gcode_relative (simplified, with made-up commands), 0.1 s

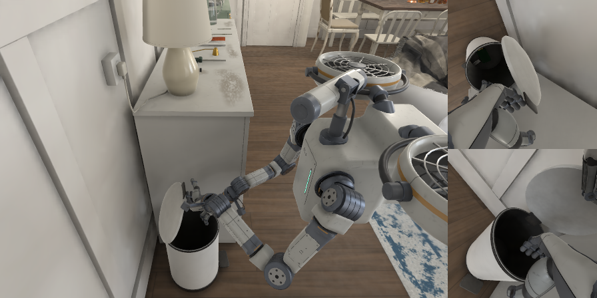R 387 -112 389, -3 -14 -99, 98 18 -5, 70, tips 15 4 124, 21 90 126, 4 89 125, -12 90 121, -28 92 108. L 484 -97 599, 34 -94 2, -25 -7 96, 50, tips 15 -14 125, 21 -79 126, 4 -79 125, -12 -80 122, -27 -82 109. Camera 384 665 1360, -2 -80 -60, -100 2 2

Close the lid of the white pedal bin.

T1 G91 G1 X-22.0 Y-4.6 Z0.6 A0.1 B0.9 C0.2 S70.3
T2 G91 G1 X-17.3 Y-3.5 Z-13.1 A0.0 B0.3 C0.0 S50.0
